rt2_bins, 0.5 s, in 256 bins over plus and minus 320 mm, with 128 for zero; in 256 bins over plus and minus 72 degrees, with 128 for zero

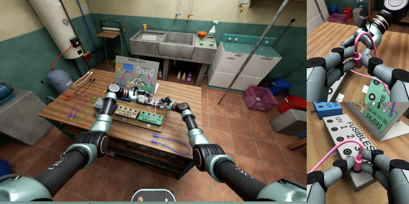R 720 -53 85, 65 62 -44, 73 -67 13, 5, tips 0 -12 145, 12 9 146, -12 11 146. L 655 25 205, 16 -90 -40, -98 -11 -13, 5, tips 0 12 145, 12 -10 146, -12 -11 147. Base. Head 0 48. Camera 132 0 746, 67 0 -74, 0 -100 0

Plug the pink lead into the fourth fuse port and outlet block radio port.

0 128 128 124 128 129 128 255 128 128 128 128 128 128 128 128 128 128 128 128 128 128 128 255 128 128 128 128 128 128 128 128 128 128 128 128 128 128
